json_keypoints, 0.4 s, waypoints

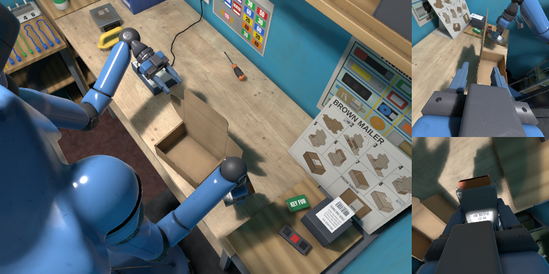R 426 -284 116, 12 -3 -99, -49 -87 -3, 69. L 538 109 273, -1 -91 -42, -100 1 -1, 50. Base. Camera 56 -467 1188, 38 33 -87, 66 -75 0
{"right": {"points": [411.7, -279.8, 235.1, 448.1, -245.1, 117.3, 403.9, -322.7, 114.7]}, "left": {"points": [539.2, 218.1, 323.6, 503.0, 109.6, 273.0, 573.4, 108.7, 273.5]}, "base": [0.0, 0.0, 0.000]}

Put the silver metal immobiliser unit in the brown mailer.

{"right": {"points": [436.6, -148.0, 234.0, 456.7, -110.1, 116.3, 444.6, -180.9, 113.4]}, "left": {"points": [539.2, 218.3, 323.5, 503.0, 109.8, 272.9, 573.5, 108.9, 273.4]}, "base": [0.1, 0.0, 0.000]}
